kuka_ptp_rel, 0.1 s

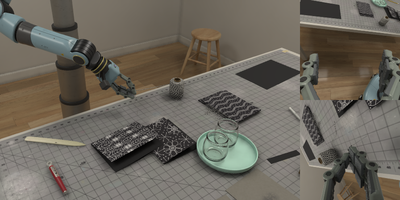R joints -13 35 90 58 -36 -121, 443 -407 82, 66 22 -72, -68 -22 -70, 0. L joints 22 34 73 86 -77 123, 564 331 263, 42 -73 -53, -77 -60 22, 104. Torso joints 622. Camera 665 -1280 635, -15 83 -54, 98 19 2

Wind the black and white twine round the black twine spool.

R: PTP_REL {A1 1.14, A2 -0.04, A3 -1.37, A4 0.87, A5 -0.35, A6 -1.19}
R: GRIP(0.3)
L: PTP_REL {A1 0.04, A2 -0.03, A3 -0.06, A4 -0.03, A5 -0.02, A6 -0.02}
